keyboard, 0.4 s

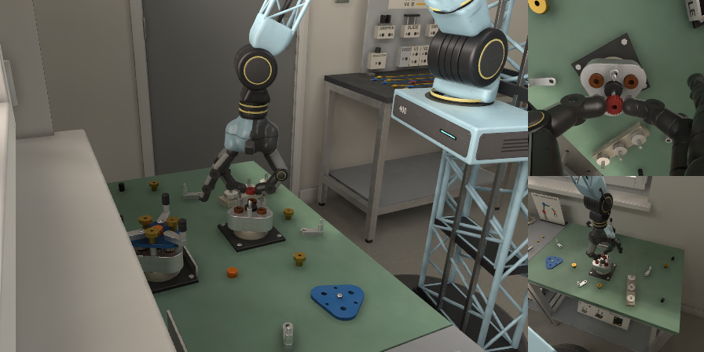R -22 451 958, -3 100 0, -100 -3 8, 17, tips 0 -23 158, 30 97 176, 0 17 160, -30 94 176. Base. Camera 562, 1 40 92, 100 -2 0

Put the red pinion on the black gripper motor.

> f10 s1 x15
